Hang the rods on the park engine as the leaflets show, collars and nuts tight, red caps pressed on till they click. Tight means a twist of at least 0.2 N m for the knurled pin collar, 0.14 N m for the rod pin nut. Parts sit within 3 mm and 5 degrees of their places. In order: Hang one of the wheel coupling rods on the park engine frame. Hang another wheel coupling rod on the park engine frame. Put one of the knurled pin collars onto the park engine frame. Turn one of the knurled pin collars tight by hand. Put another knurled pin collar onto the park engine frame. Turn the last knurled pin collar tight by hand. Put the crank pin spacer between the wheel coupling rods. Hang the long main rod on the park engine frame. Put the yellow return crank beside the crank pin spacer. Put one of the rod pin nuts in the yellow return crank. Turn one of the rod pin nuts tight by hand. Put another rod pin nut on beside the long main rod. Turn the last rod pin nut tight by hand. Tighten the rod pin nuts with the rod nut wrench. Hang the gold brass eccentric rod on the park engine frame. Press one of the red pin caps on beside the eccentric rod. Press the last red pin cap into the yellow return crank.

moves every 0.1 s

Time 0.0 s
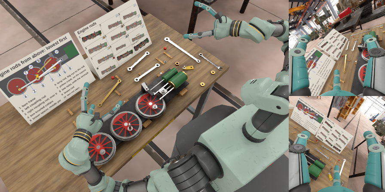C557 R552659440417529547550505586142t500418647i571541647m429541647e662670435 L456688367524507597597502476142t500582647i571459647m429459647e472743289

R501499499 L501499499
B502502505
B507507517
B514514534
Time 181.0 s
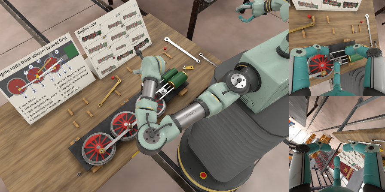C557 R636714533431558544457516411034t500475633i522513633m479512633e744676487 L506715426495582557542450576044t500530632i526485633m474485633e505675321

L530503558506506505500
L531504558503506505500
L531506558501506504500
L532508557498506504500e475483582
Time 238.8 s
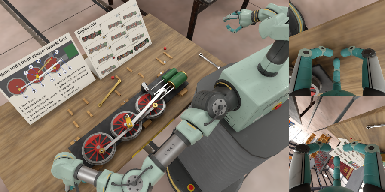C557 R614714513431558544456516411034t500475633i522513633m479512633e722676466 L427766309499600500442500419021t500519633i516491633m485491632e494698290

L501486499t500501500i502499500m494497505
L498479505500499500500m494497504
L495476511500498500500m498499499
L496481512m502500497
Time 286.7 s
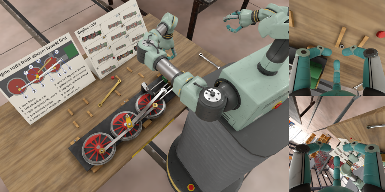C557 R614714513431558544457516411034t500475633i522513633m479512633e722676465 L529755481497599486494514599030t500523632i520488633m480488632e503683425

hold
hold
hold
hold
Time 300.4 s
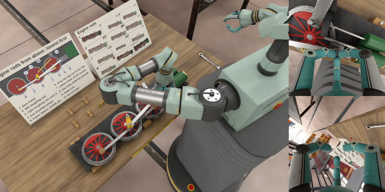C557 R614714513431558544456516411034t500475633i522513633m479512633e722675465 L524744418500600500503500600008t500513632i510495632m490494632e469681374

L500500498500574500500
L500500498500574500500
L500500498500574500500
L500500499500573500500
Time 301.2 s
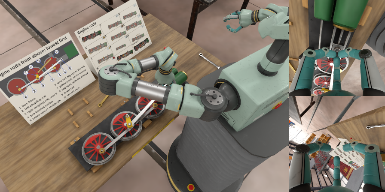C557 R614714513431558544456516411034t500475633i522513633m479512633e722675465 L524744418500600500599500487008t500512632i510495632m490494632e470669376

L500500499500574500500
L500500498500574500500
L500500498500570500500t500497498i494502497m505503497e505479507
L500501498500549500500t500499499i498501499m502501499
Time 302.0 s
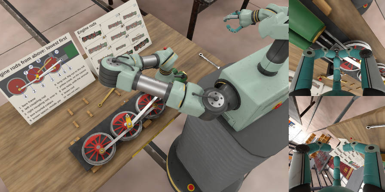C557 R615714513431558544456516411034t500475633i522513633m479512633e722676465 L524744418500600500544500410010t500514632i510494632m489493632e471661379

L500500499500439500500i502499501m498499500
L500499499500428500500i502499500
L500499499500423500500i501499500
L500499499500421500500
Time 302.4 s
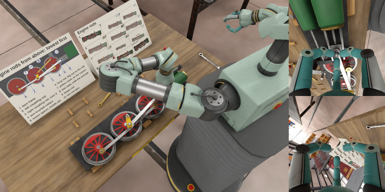C557 R614714513431558544457516411034t500475633i522513633m479512633e722676465 L524744418500600499594500467016t500516632i514492632m487492632e470668377

L500499499500420501500
L500499499500420501500i501500500
L500499499500421501500m499500500
L500499499501421500500
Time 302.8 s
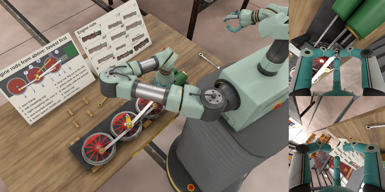C557 R614714513431558544456516411034t500475633i522513633m479512633e722676465 L524744418500600499590501543016t500516632i514492632m486492632e469675376

L500499499501421500500
L500499498501421500500
L500499498500421500500
L500500499500420500500
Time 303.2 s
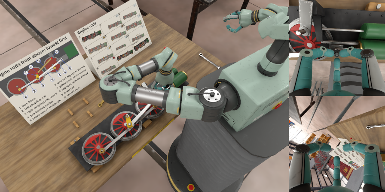C557 R614714513431558544456516411034t500475633i522513633m479512633e722676465 L524744418500600500512500599017t500516632i514492632m486492632e469682374

L500500499500420500500
L500500499500420500500
L500499499500421500500
L500499498500421500500
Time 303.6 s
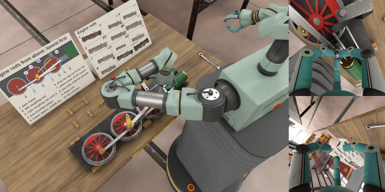C557 R614714513431558544456516411034t500475633i522513633m479512633e722676465 L524744418501600500430500571017t500516632i514492632m486492632e470690373

L500499499500421500500
L500499499500421500500
L500499499500421500500
L500499499500421500500
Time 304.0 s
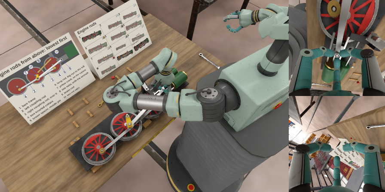C557 R614714513431558544456516411034t500475633i522513633m479512633e722676465 L524744418501600500400501490017t500516632i514492632m486492632e472698372

L500499498500424500500t500496500i497502500m503502500
L500499499500440500500i496502500m504502500e504511501
L500499499500461500500t500496500
L500499499500480500500t500496500i496502500m500499500
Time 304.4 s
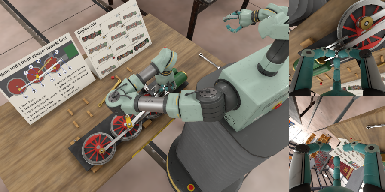C557 R614714513431558544456516411034t500475633i522513633m479512633e722676465 L524744418500600501432500427011t500513632i512494632m488493633e473703372

Lt500501500i496502500m499499500
L500500498500497500500t500500499i498501498m503502498
L500500499t500498498i496502496m506504497
Lm505503497
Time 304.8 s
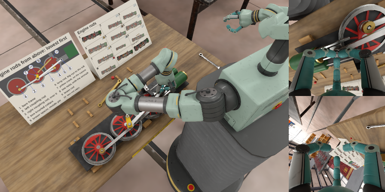C557 R615714513431558544456516411034t500475633i522513633m479512633e722676465 L524744418500600500438500422009t500512632i510494632m489494632e473703372

Li497502498
L500499498500506500500
L500499498500518500500
L500499498500534500500
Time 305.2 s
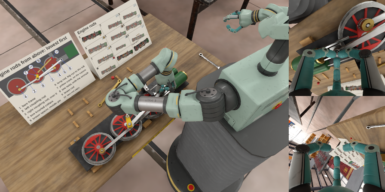C557 R614714513431558544456516411034t500475633i522513633m479512633e722676465 L524744418500600500433500426009t500512632i510494632m489494632e473702372

L500500499500551500500
L500500499500563500500
L500500499500570500500
L500500499500572500500m504502498
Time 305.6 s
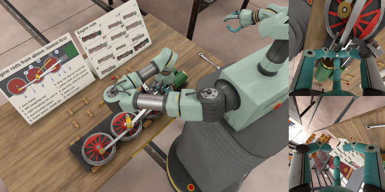C557 R614714513431557544456516411034t500475633i522513633m479512633e722675465 L524744418500600500400500490009t500512632i510495632m489494632e472696373

L500500499500573500500
L500500499500573500500
L500500499500573500500
L500500499500573499500
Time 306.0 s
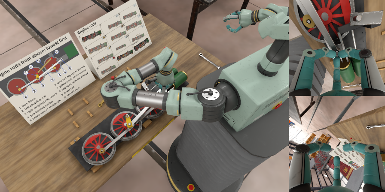C557 R614714513431558544456516411034t500475633i522513633m479512633e722675465 L524744418500600500419500558008t500512632i510495632m489494632e470689373

L500500499500573499500
L500500499500574500500
L500500499500574500500e499477505
L501500499500574500500
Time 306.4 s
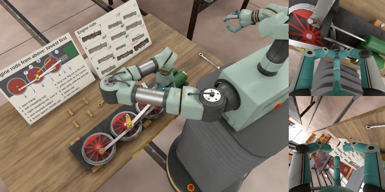C557 R614714513431558544456516411034t500475633i522513633m479512633e722675465 L524744418500600499499501600008t500512632i510495632m489494632e469682374

L501500498500573500500
L501500498500573500500
L501500498500573500500
L500500498500573500500
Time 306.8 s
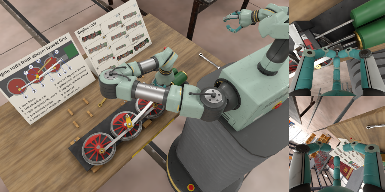C557 R614714513431558544457516411034t500475633i522513633m479512633e722675465 L524744418499600499573501569008t500512632i511495632m490494632e469675376

L500500498500574499500
L500500498500574500500
L500500498500574500500
L500500498500573500500
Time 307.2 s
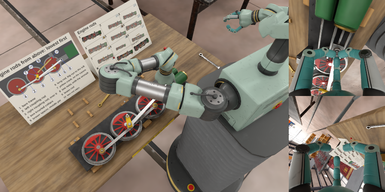C557 R614714513431557544456516411034t500475633i522513633m479512633e722675465 L524744418499600500600501503008t500512632i511494632m490494632e470669377

L500500498500573500500
L500500498500573500500
L500500498500573500500e505477507
L500500498500560500500t500499499i498501499m502501499
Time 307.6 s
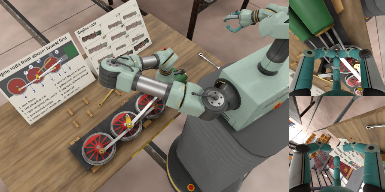C557 R614714513431558544456516411034t500475633i522513633m479512633e722675465 L524745418499600500570501429008t500512632i511494632m490494632e471662379

Lt500501500i500501500m500501500
L500500498500509500500t500502500i501499500m499499500
L500500498500488500500t500503500i503499500m497499500
L500500498500467500500
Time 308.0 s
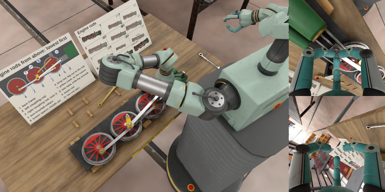C557 R614714513431558544456516411034t500475633i522513633m479512633e722675465 L524745418499600500553500415012t500514631i512493632m488493632e471660379

L500499499500447500500m498499500
L500499499500433500500
L500499500500425500500
L500499499500422500500
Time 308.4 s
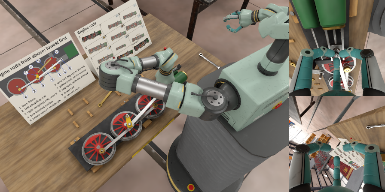C557 R614714513431558544456516411034t500475633i522513633m479512633e722675465 L524745418500600499596500473015t500515631i514493632m487492632e470665378

L499499499500421500500
L499499499500420500500i500499500
L500499499500420500500t500501501m499500500
L500499499500421501500
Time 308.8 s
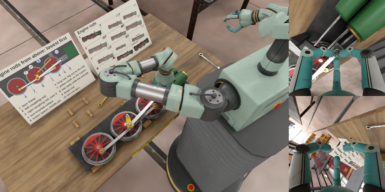C557 R614714513431558544456516411034t500475633i522513633m479512633e722675465 L524745418500600499587500549015t500515631i514492632m487492632e469673376

L500499498500421501500t500501501m499500501
L500499498500421501500
L500499498501421500500
L500499499501421500500
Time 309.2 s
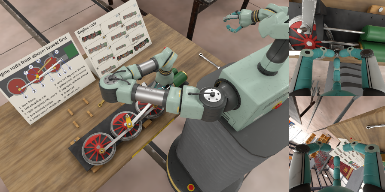C557 R614714513431558544456516411034t500475633i522513633m479512633e722675465 L524745418500600499506501600016t500516632i514492632m486492633e469680374

L500500499501420500500i501500501e501520496
L500500499500420500500
L500499499500420500500
L500499499500421500500
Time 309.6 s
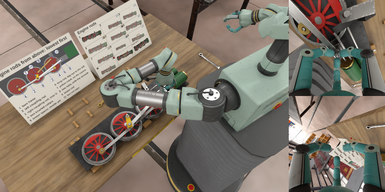C557 R614714513431558544456516411034t500475633i522513633m479512633e722675465 L524745418500600500425500567017t500516632i514492633m486492633e470687373

L500499499500421500500
L500499499500421500500
L501499499500421500500
L501499498500421500500
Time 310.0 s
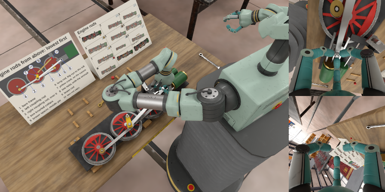C557 R614714513431558544456516411034t500475633i522513633m479512633e722675465 L524745418500600500401500484017t500516632i514492633m486492633e471694372

L500500498500421500500
L500499498500431500500t500495500i495502500m505503500
L500499499500450500500
L500499499500471500500
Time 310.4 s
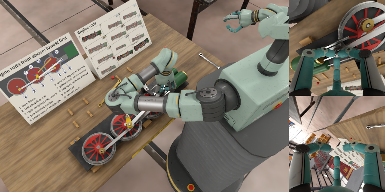C557 R614714513431558544456516411034t500475633i522513633m479512633e722675465 L524745418500600500436500423010t500512633i511494633m488493634e473701372

Lt500501500i499501499m502501499
L500500499500495500500t500499498i497502497m504502496
Lt500497497i495503495m506504495
hold
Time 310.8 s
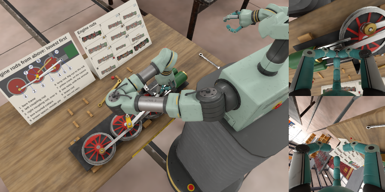C557 R614714513431558544456516411034t500475633i522513633m479512633e722675465 L524745418500600500443500418009t500513632i511494632m489494632e473703372

L500499498t500497499i496502498m504503498
L500499498500502500500m504503497
L500499498500512500500
L500499498500525500500t500497498
L500499498500543500500
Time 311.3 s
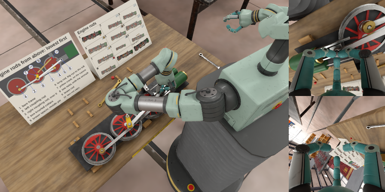C557 R614714513431558544456516411034t500475633i522513633m479512633e722675465 L524745418500600500434500425009t500512632i510494632m489494633e473701372

L500500498500557500500t500496498i495503497m506504496
L500500498500567500500t500497498i496502498m505504497
L500500499500571500500t500496498i495503497m506504496
L500500499500572500500
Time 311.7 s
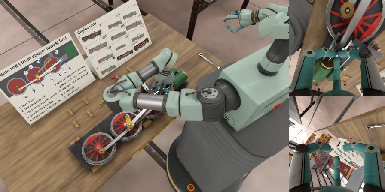C557 R614714513431558544456516411034t500475633i522513633m479512633e722675465 L524745418500600500401500484009t500512632i510494632m489494632e471695373

L500500499500572500500t500495497i494503496m507505495
L500500499500572499500
L500499499500572499500i494503496
L500499499500573499500
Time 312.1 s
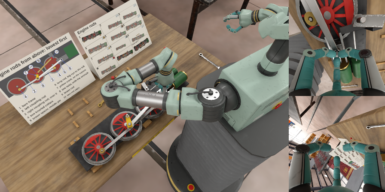C557 R614714513431558544456516411034t500475633i522513633m479512633e722675465 L524745418500600500415500552008t500512632i510495632m489494632e470688373

L500500499500573500500
L500500499501573500500
L500500499501572500500
L500500499500572500500
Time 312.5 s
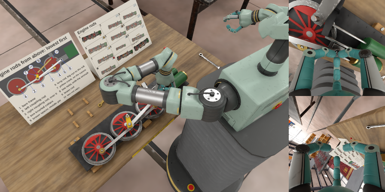C557 R614714513431558544456516411034t500475633i522513633m479512633e722675465 L524745418500600500490500600008t500512632i511495632m490494632e469681374

L500500498500573500500
L500500499500573500500
L500500498500573500500
L501500498500573500500
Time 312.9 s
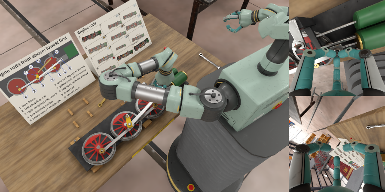C557 R614714513431558544456516411034t500475633i522513633m479512633e722675465 L524745418500600499566501575008t500512632i511495632m490494632e469675376

L501500498500573500500
L501500498500573500500m505505496
L500500498500572500500e503478506
L500500498500572500500
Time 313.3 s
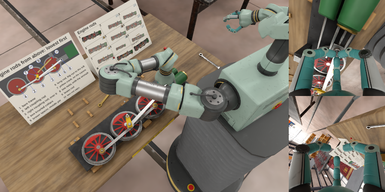C557 R614714513431558544456516411034t500475633i522513633m479512633e722675465 L524745418499600500600501503008t500512632i511495632m490494632e470669377

L500500498500568500500t500496497i495502497m504504497
L500500498500548500500t500499499i498501499m501501499
L500499498500523500500t500501500i501500500m499500500
L500499498500497500500t500503500i502499500m498499500
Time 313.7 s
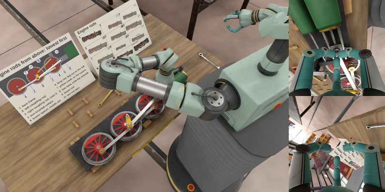C557 R615714513431557544456516411034t500475633i522513633m479512633e722675465 L524745418499600500584501446009t500512632i511494632m489494632e471663378

L500499498500478500500t500504500i503499500m497498500
L500500499500458500500t500503500i502499500
L500499499500441500500t500501500
L500499499500430500500
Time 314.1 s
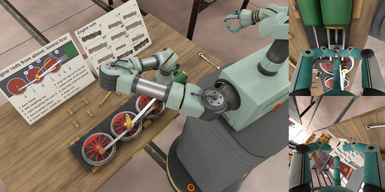C557 R614714513431558544456516411034t500475633i522513633m479512633e722675465 L524745418499600500598501481015t500516632i514493632m487492632e470667378

L500499499500426500500
L500499499500424500500
L499499499500424500500
L500499499501424500500i500499500
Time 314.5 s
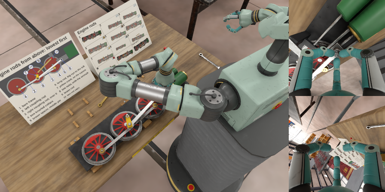C557 R614714513431558544456516411034t500475633i522513633m479512633e722675465 L524745418500600499580501560015t500515632i514493632m487492632e469674376

L500499499501424500500t500501501m499500500
L500499499500424500500e500519496
L500499499500424500500
L500499499500423500500
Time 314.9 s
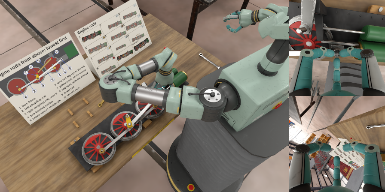C557 R614714513431558544457516411034t500475633i522513633m479512633e722675465 L524745418501600500517500599017t500516632i514492632m486492632e469680374

L500500499500423500500
L500500498500423500500
L500499498500424500500
L500499499500424500500
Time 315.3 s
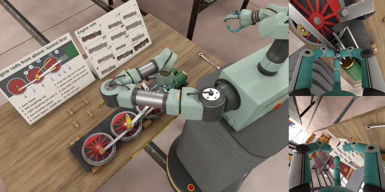C557 R614714513431558544456516411034t500475633i522513633m479512633e722675465 L524745418501600500428500569017t500516633i514492632m486492632e470688373

L500499499500424500500
L500499499500424500500
L500499499500427500500t500496500i497502500m503502500
L500499499500443500500t500495500i496502500m504502500
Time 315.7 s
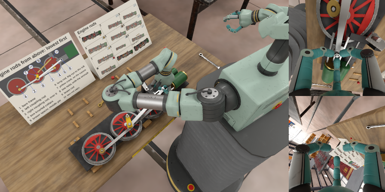C557 R614714513431558544456516411034t500475633i522513633m479512633e722675465 L524745418500600501400500502017t500516633i514492632m486492632e471695372

L500499499500462500500t500495500i496502500
L500499499500480500500t500501500i496502500m504502500
Lt500499499i499501499m501501499
Lt500497498i496502497m503502497
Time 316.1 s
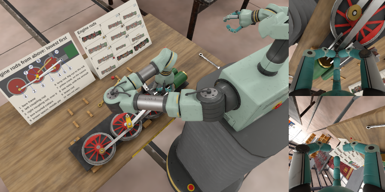C557 R614714513431558544456516411034t500475633i522513633m479512633e722675465 L524745418500600501409501459010t500513633i511494633m489493633e472698372

Lt500494497i494503495m506504495
Lt500496498i496502497m504503497
Lt500497498m503502498
L500500498500506500500t500497498i496502497m504503498
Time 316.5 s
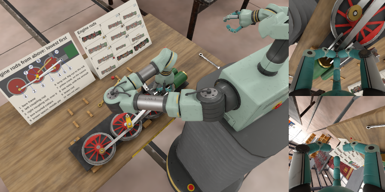C557 R614714513431558544456516411034t500475633i522513633m479512633e722675465 L524745418500600501409500458009t500512632i510494632m489493632e472698372

L500500498500517500500t500496497i495503496m504503497
L500500498500534500500
L500500498500551500500t500495497i494503496m505504496
L500500499500563500500
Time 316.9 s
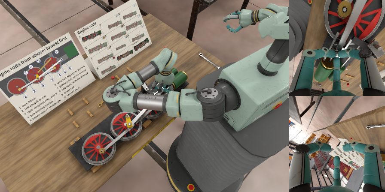C557 R614714513431558544456516411034t500475633i522513633m479512633e722675465 L524745418500600500401500488009t500512632i510494632m489494632e471695372

L500500499500569500500
L500500499500571500500
L500500499500571500500
L500500499500572500500
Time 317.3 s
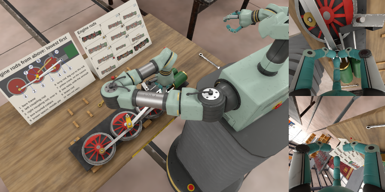C557 R614714513431558544456516411034t500475633i522513633m479512633e722675465 L524745418500600500421500562009t500512632i510494632m489494631e470688373

L500500499500572500500
L500500499500572500500
L500500499500572500500
L501500498500572500500
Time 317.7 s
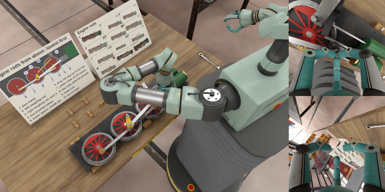C557 R614714513431558544456516411034t500475633i522513633m479512633e722675465 L524745418500600499491501600008t500512632i510494632m489494631e469682374

L501499498500572500500e500477506
L501500498500572500500
L501500498500572500500
L500500498500572499500
